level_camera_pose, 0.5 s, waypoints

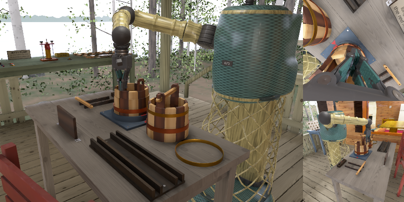R -134 303 1116, 0 100 0, -94 0 33, 0. Base. Camera 1271, 0 32 95, 100 -1 0
R467576529500600500406500533000 B500500500

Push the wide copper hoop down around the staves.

R467579529
